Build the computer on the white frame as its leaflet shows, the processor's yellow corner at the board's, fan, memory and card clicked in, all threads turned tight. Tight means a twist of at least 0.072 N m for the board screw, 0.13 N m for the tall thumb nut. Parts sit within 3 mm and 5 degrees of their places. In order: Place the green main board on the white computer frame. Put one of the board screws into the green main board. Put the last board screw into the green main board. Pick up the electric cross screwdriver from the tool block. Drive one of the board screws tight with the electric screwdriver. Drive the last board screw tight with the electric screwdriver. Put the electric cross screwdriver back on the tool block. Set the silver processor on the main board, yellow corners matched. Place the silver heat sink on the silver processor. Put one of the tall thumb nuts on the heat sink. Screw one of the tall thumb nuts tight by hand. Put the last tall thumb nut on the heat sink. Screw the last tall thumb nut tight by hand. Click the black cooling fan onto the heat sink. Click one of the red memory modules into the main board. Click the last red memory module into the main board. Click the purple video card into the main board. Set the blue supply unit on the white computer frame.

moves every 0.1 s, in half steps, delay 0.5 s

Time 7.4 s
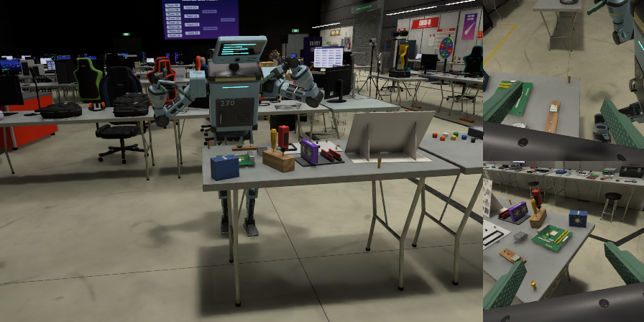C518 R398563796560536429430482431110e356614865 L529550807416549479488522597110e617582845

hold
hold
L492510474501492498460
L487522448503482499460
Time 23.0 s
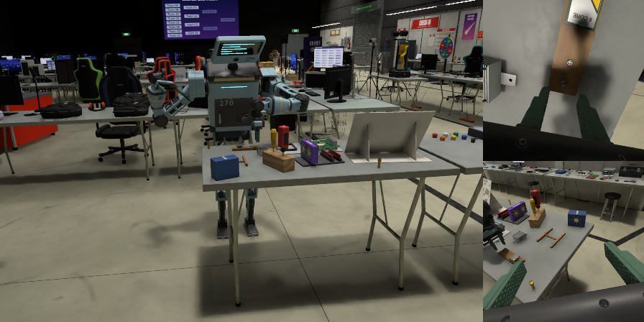C518 R397563796560536429430482431110e355614865 L521639787500600500489500599039e591586819

L494538500
L498530499
L498516499
L499506502
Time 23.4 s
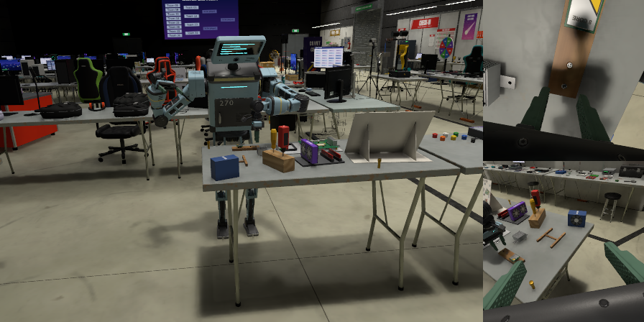C518 R397563796560536429430482431110e355614865 L520642787500600500489500599028e591587819

hold
hold
L500500500500498500478
hold
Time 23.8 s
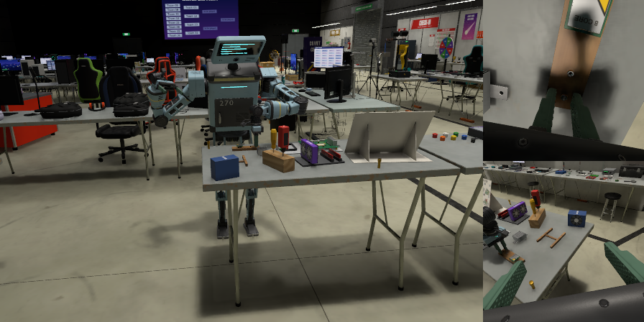C518 R397563796560536429430482431110e355614865 L519647787500600500489500599022e590590819

hold
hold
L500498500
L500492500
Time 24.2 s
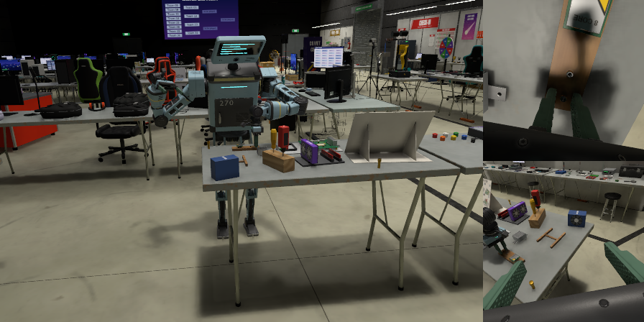C518 R397563796560536429430482431110e355614865 L519647787500600500489500599017e590590819

L500486500
L500482500
L501476498
L508472496
L519472494
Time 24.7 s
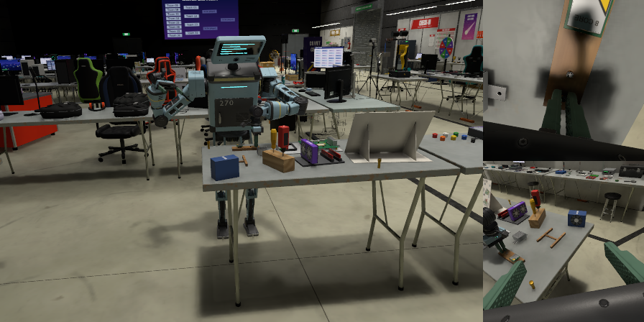C518 R397563796560536429430482431110e355614865 L519646787500600500488500599008e590590819

L542476490
L566478481
L585482475
L597486471
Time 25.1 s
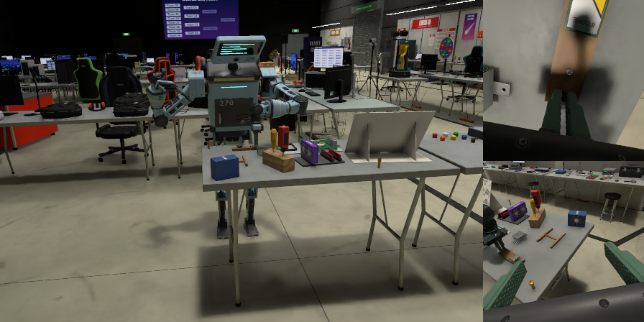C518 R397563796560536429430482431110e355614865 L520642787500600500488500599008e590587819

L602492471
L604494469
L604498469499500497500
L604500469e533480533
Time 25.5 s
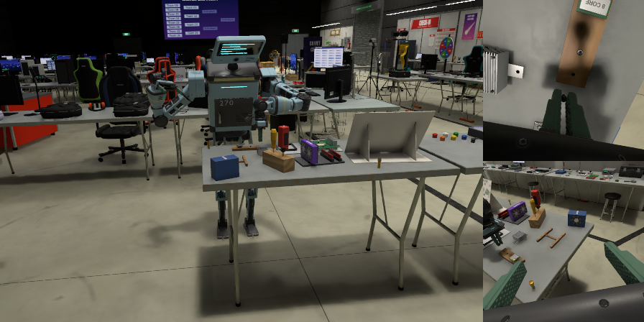C518 R397563796560536429430482431110e355614865 L531637783500600500488500599008e599583824

L602504471
L602506471
L602510471500498500500
L597514471
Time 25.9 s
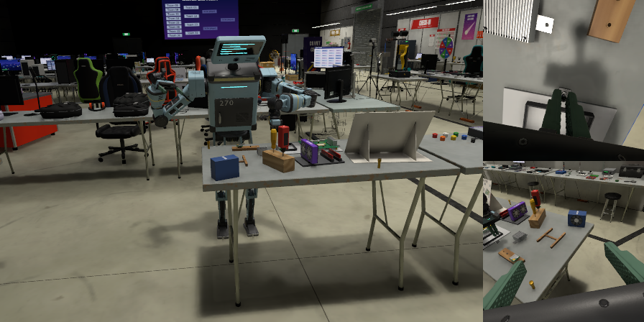C518 R397563796560536429430482431110e355614865 L553635777500600500488500599008e609580833

L585518475
L569518478
L552520485
L536518489
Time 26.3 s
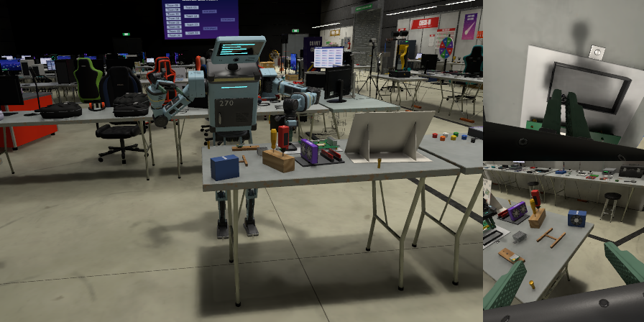C518 R397563796560536429430482431110e355614865 L579636770500600500488500599008e614577839

L519512494
hold
hold
hold
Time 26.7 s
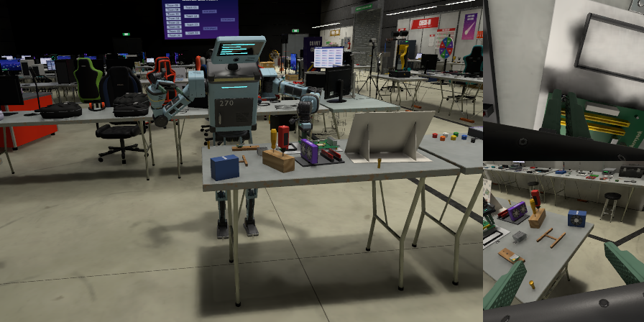C518 R397563796560536429430482431110e355614865 L594640766500600500488500599008e614578840

L496502501
L493504502
L493502502
L497500501
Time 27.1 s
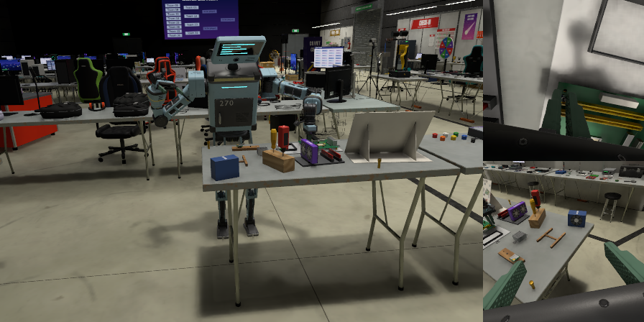C518 R397563796560536429430482431110e355614865 L597642765500600500488500599008e614578840

hold
hold
L500502500
L500504500
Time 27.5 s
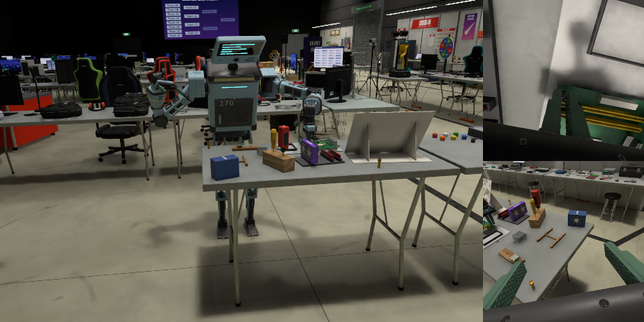C518 R397563796560536429430482431110e355614865 L596642765500600500488500599008e614579840

L500506500
hold
L500504500
hold
L500504500
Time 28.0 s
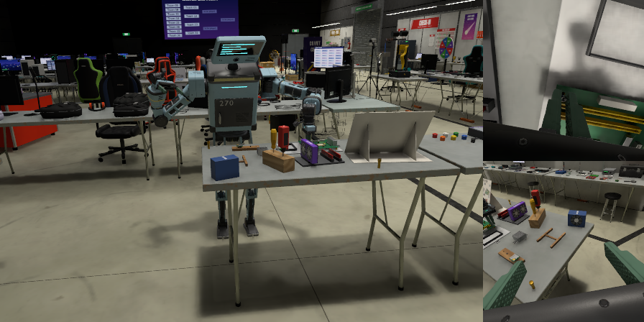C518 R397563796560536429430482431110e355614865 L596643765500600500488500599008e614579840

L500504500
hold
hold
hold
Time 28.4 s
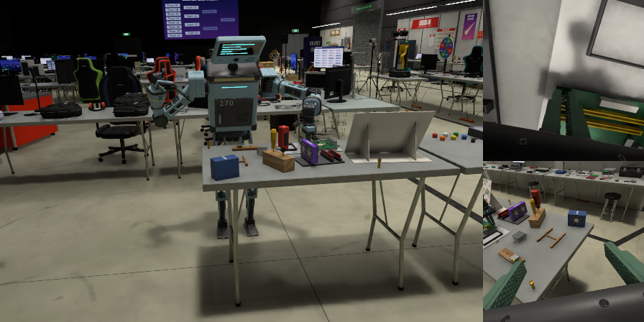C518 R397563796560536429430482431110e355614865 L596644766500600500488500599008e614579840

L500502500
L500504500
L500504500
hold
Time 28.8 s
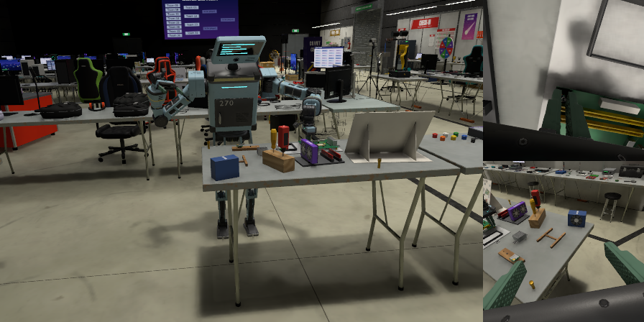C518 R397563796560536429430482431110e355614865 L596644766500600500488500599008e614579840

hold
L500500500500500500510
L500500500500500500507
hold
hold
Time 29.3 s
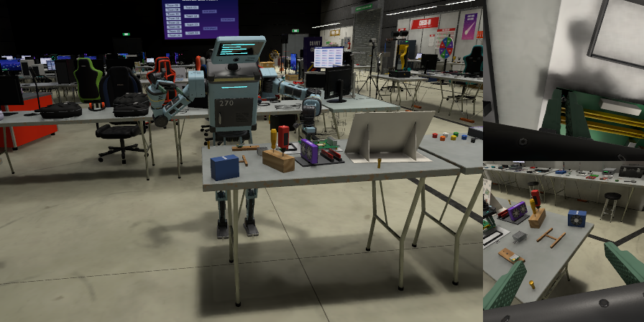C518 R397563796560536429430482431110e355614865 L596645765500600500488500599008e614579840

L500498500
L500488500
L500474500
L498464499
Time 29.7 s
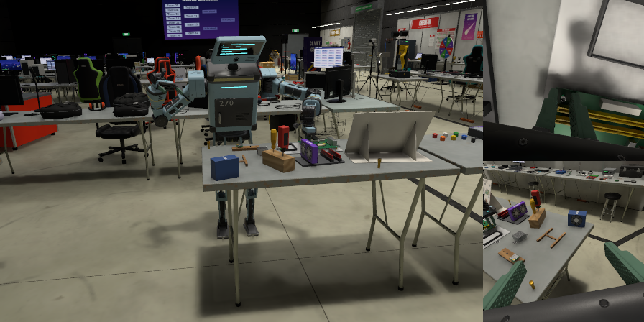C518 R397563796560536429430482431110e355614865 L596645765500600500488500599015e614579840

L493464502
L469470508
L446476515
L423480519e495492490
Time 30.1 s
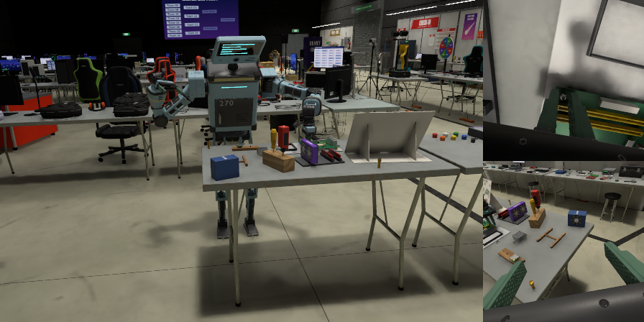C518 R397563796560536429430482431110e355614865 L596642765500600500488500599015e614578840

L409484523
L404488525
L401492526502502501500
L399494526
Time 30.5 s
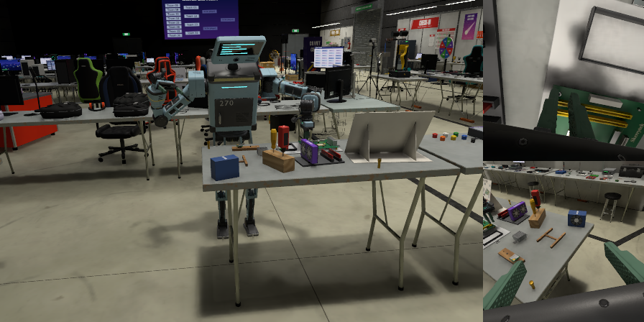C518 R397563796560536429430482431110e355614865 L590635767500600500488500599015e615576840

L401498526
L401500526
L401502526
L399504526e458508457
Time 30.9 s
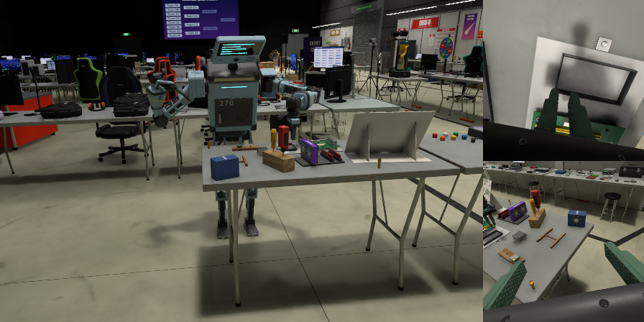C518 R397563796560536429430482431110e355614865 L569632772500600500488500599015e612577836

L400506524499502502500
L402508524
L406510526
L413514524
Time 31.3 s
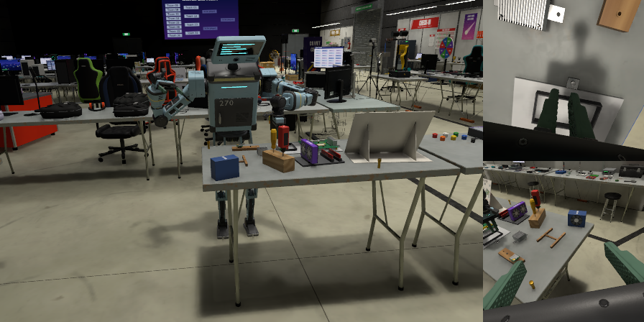C518 R397563796560536429430482431110e355614865 L544632778500600500488500599015e605579828

L425516520
L441518515
L456518510
L476512506
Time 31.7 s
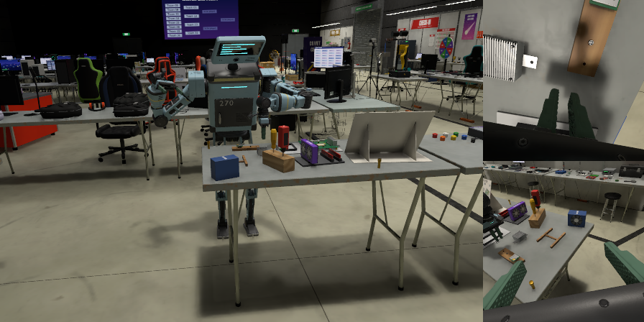C518 R397563796560536429430482431110e355614865 L525634783500600500489500599015e594582819

L493504502
hold
hold
L499506497500500500507
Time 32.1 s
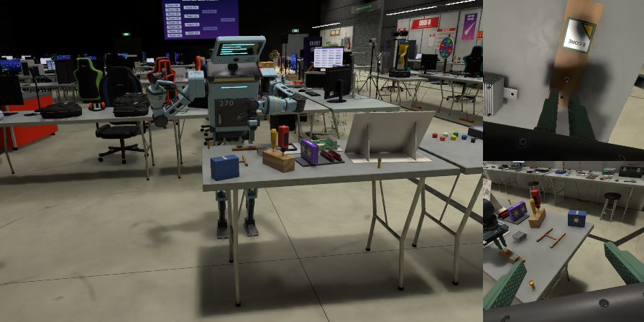C518 R397563796560536429430482431110e355614865 L512638786500600500489500599015e584586814

L498516495
L499526497
L500532500
L500532500
L500526500
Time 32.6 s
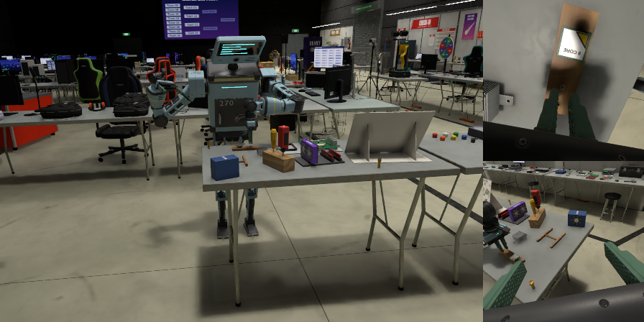C518 R397563796560536429430482431110e355614865 L511639786500600500489500599022e583587814

L500514500
hold
hold
L500500500500500500478
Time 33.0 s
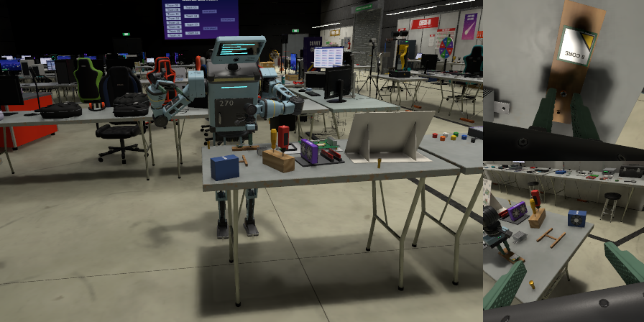C518 R397563796560536429430482431110e355614865 L511645786500600500489500599022e582590814

hold
hold
hold
L500498500
L500494500
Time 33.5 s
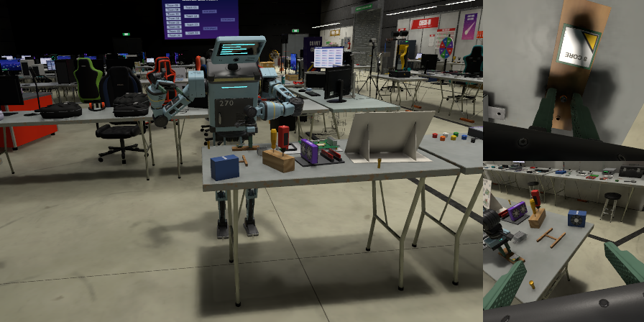C518 R397563796560536429430482431110e355614865 L511647786500600500489500599015e582590815

L501486498
L501480498
L502476501
L508476503
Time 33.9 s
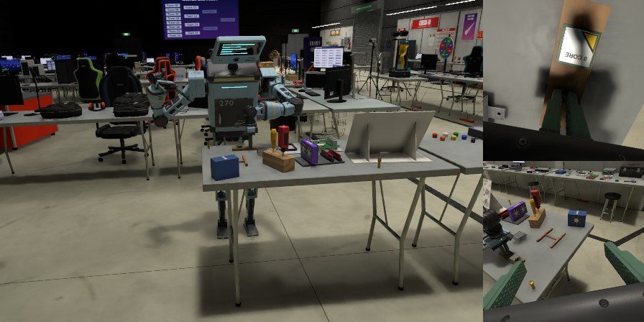C518 R397563796560536429430482431110e355614865 L511647786500600500489500599008e582590815

L518476504
L541478510
L565480515
L585484518
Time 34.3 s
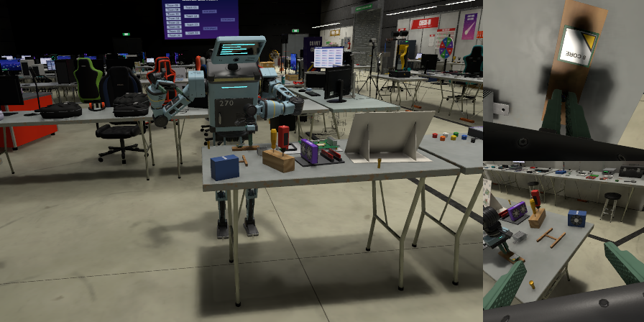C518 R397563796560536429430482431110e355614865 L511643786500600500489500599008e583589814

L599488521
L604492524
L602492524501498498500
L603494522e567472573
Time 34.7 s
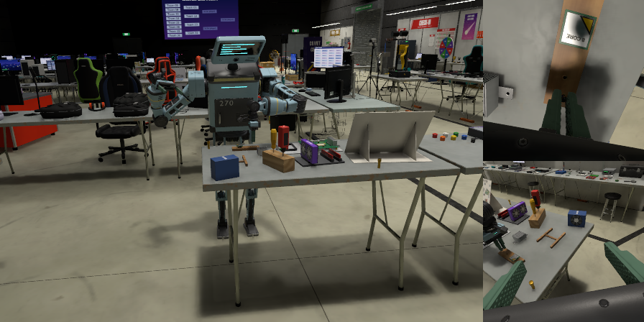C518 R397563796560536429430482431110e355614865 L522637788500600500489500599008e591586818

L603496522e565470581
L605498523e557474584
L604498524e550474586
L603498522
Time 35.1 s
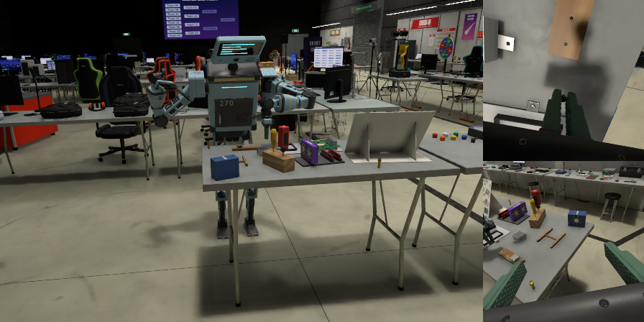C518 R397563796561536429430482431110e355614865 L541636793500600500489500599008e608582833

L603500522
L605504523
L605504523
L603504522
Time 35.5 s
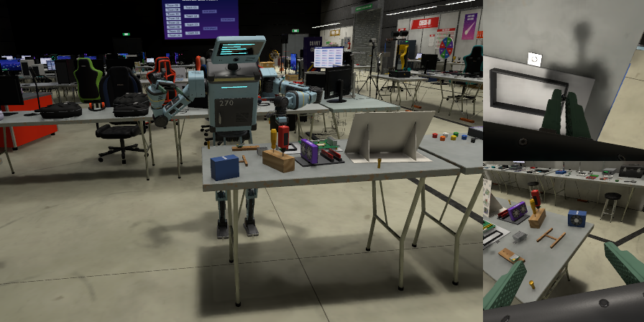C518 R397563796561536429430482431110e355614865 L567635799500600500488500599008e621576851

L603504522
L605506523500498500500
L603508520
L601512521
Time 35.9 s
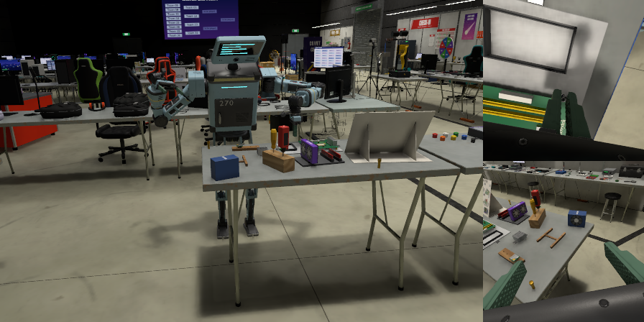C518 R397563796560536429430482431110e355614865 L590635804500600500488500599008e627570869

L597512520
L587514518
L571514515
L555516513
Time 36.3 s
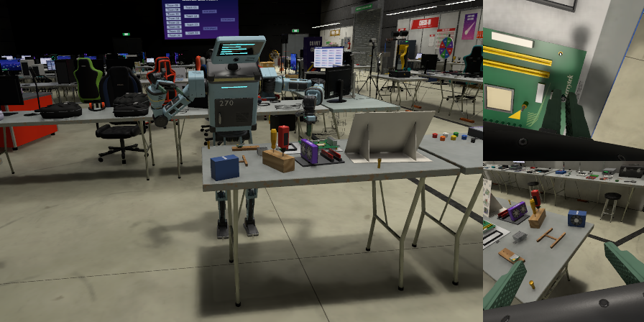C518 R397563796560536429430482431110e355614865 L613637809500600500488500599008e628566882

L538514507
L520508503
hold
hold
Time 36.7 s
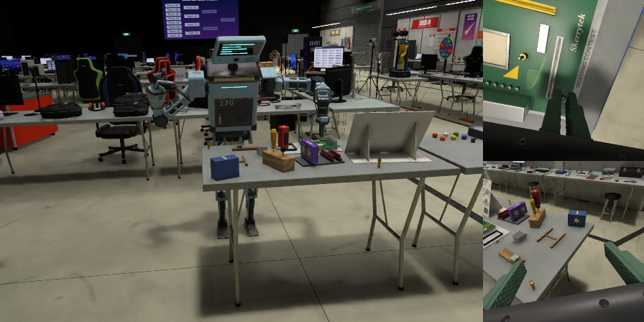C518 R397563796560536429430482431110e355614865 L629640813500600500488500599008e628564887

hold
L502504501
L502506501499500497500
L502508501
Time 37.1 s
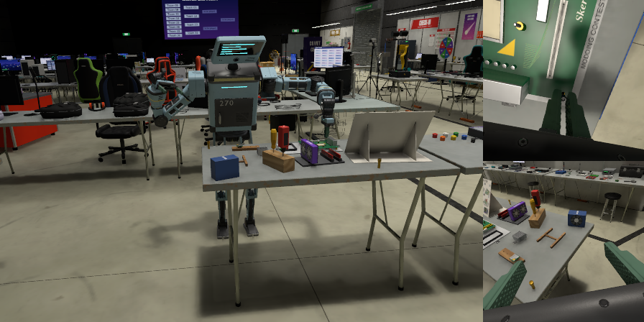C518 R397563796560536429430482431110e355614865 L634642814500600500488500599008e628564887

L500508500
L500506500
L500504500
hold
L500504500
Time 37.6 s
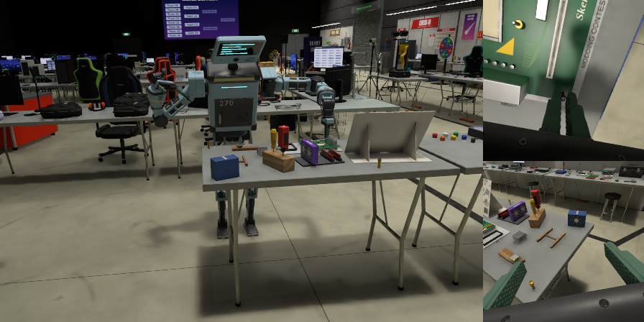C518 R397563796560536429430482431110e355614865 L635642814501600500488500599008e628564887

L500504500
L500504500
hold
hold
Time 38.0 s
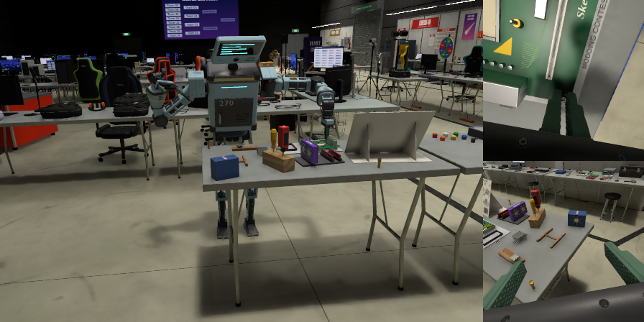C518 R397563796560536429430482431110e355614865 L635644814501600500488500599008e628564887

hold
L500502500
L500504500
L500504500
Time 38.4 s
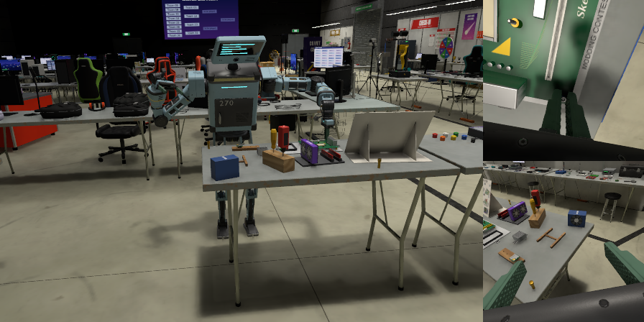C518 R397563796560536429430482431110e355614865 L635644814501600500488500599008e628564887

hold
hold
L499500502502500501510
L499500502502500501507
hold
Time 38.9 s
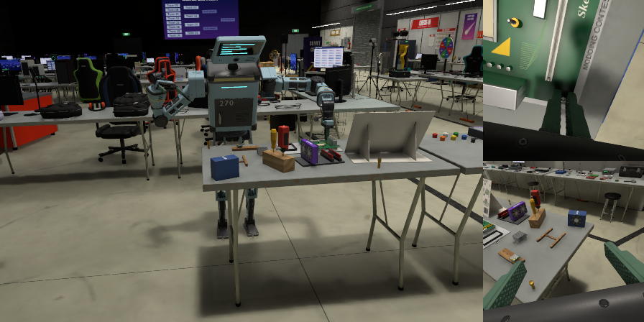C518 R397563796560536429430482431110e355614865 L635645814501600500488501599008e628564887

hold
L500494500
L500482500
L500470500
L500464500
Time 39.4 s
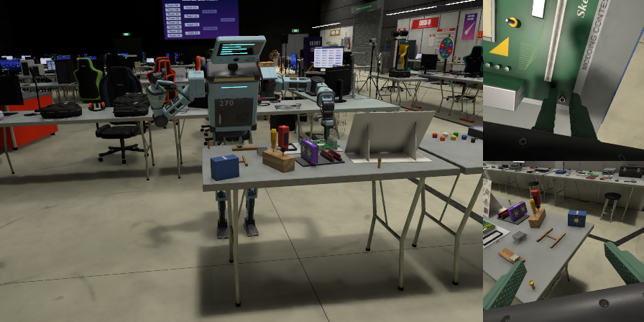C518 R397563796560536429430482431110e355614865 L635645814501600500488500599015e628565887

L496458499
L492450497
L483446494
L469444491
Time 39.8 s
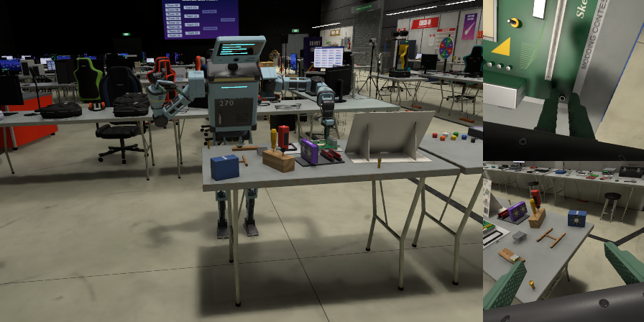C518 R397563796560536429430482431110e355614865 L635642814501600500488500599015e628564888

L459458490500500500500
L459480490
L469496491
L485502495
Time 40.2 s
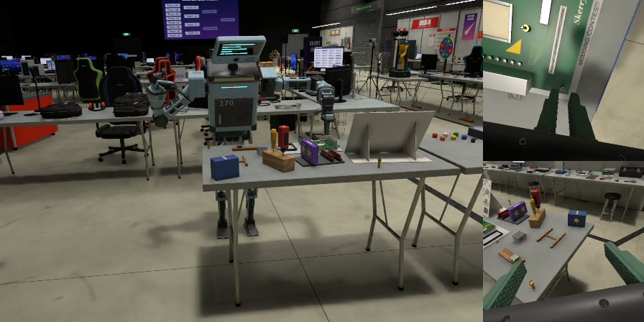C518 R397563796560536429430482431110e355614865 L633631813501600500488500599015e628562889

hold
hold
hold
B502499498
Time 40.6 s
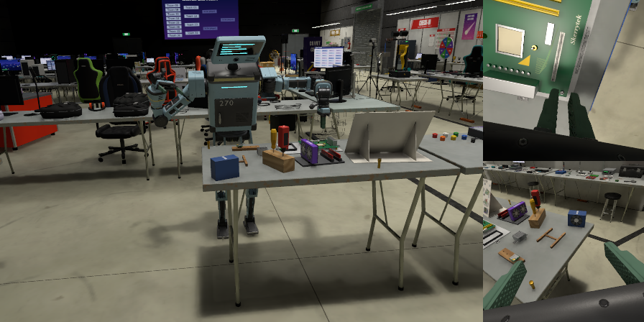C518 R397563796560536429430482431110e355614865 L625625811501600500488500599015e628562888

B507493492
B514486483
B522479475
B528473468
L499500498 B532468463
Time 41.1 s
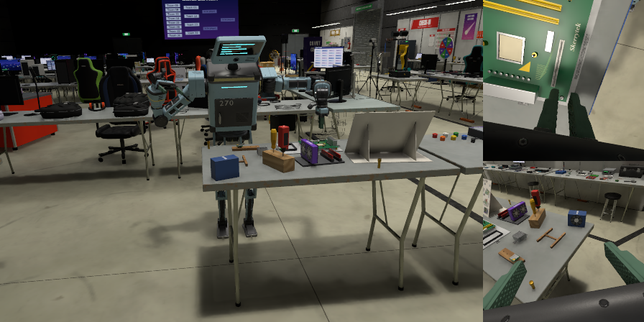C518 R397563796560536429429482431110e355614865 L624625810501600500488500599015e628562887

B533466461
B534466460
B533468462
B530470465
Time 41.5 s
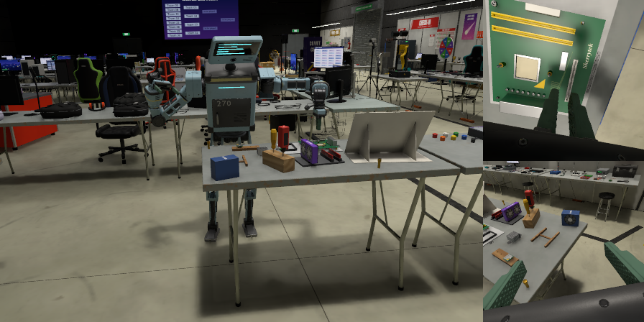C518 R386563794556536425426482436110e346614864 L613625795501600500493500600015e620562867

B525475470
B519481477
B512488486
B505496494
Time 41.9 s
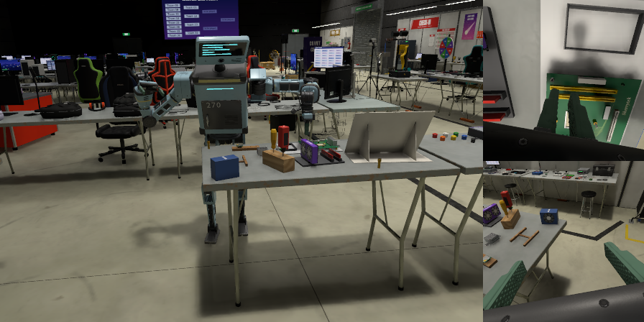C518 R362563789547536419418482445110e331614864 L588625763501600500505500600015e604562834

hold
hold
hold
hold
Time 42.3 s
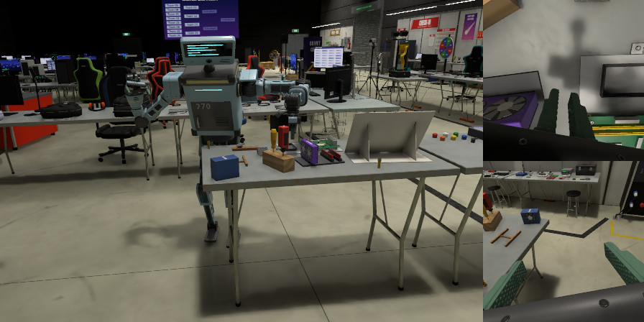C518 R344563788540536415414482452110e322614865 L567625742501600500514500599015e591562816

hold
hold
hold
L498474494500500500540
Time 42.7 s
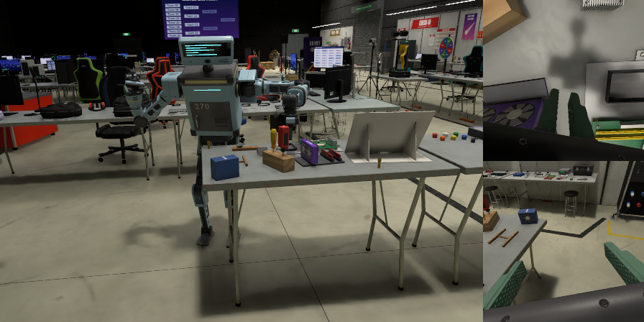C518 R345563788540536415414482452110e322614865 L567625743501600500514500599015e592562815

L495446486500498500540
L492426473500492500540
L489418461500488500532
L486416449500484500500
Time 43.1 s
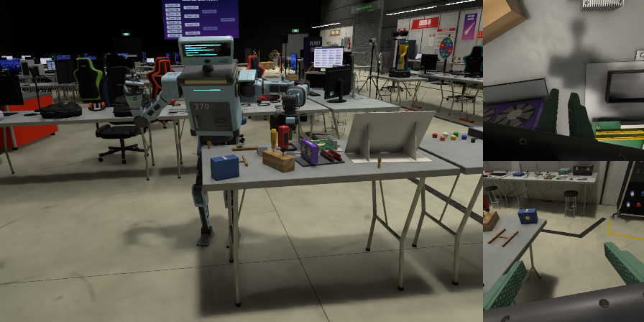C518 R344563788540536415414482452110e322614865 L567625742501600500514500599015e591562815

L483422438500478500500
L479432428500472498500
L478440422500468498500
L476450418500466500500e449490412
